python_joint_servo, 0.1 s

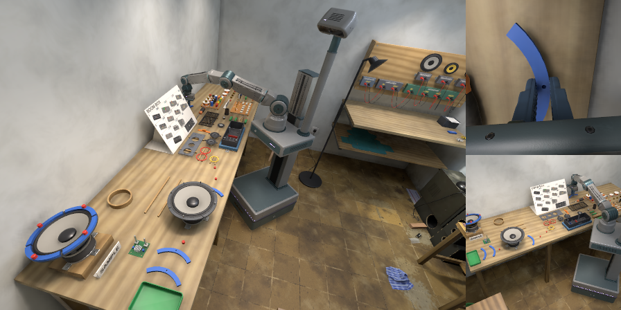R joints 48 71 -20 42 20 69 -112, 473 -578 36, 0 0 -100, 76 -65 0, 14. Torso joints 506. Base. Camera 1060 941 848, -46 -64 -62, -85 51 10
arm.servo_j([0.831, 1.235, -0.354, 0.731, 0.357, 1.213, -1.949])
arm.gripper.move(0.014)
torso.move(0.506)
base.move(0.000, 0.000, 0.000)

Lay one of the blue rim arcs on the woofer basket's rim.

arm.servo_j([0.834, 1.172, -0.355, 0.711, 0.339, 1.293, -1.941])
arm.gripper.move(0.000)
